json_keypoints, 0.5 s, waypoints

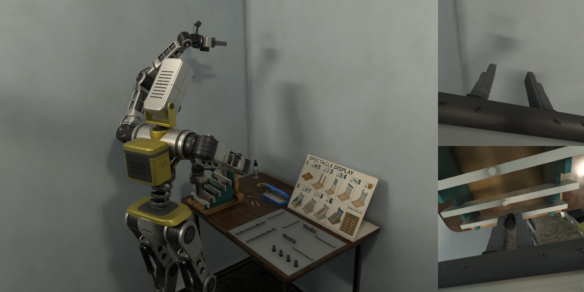R 333 47 77, 0 0 -100, -38 -92 0, 15. L 539 -8 848, 90 -39 -17, -39 -92 0, 48. Base. Camera -1162 -1115 1018, 78 53 -33, 55 -84 -6
{"right": {"points": [333.2, 47.0, 197.3, 339.8, 63.2, 77.3, 326.3, 30.9, 77.3]}, "left": {"points": [429.9, 38.5, 869.0, 525.0, -39.6, 848.3, 552.0, 23.2, 848.2]}, "base": [0.0, 0.0, 0.000]}

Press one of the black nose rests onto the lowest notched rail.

{"right": {"points": [332.5, 46.5, 199.0, 336.1, 55.7, 79.0, 328.4, 37.3, 79.0]}, "left": {"points": [429.9, 38.7, 869.0, 525.0, -39.4, 848.2, 551.9, 23.4, 848.2]}, "base": [-0.1, 0.0, 0.000]}
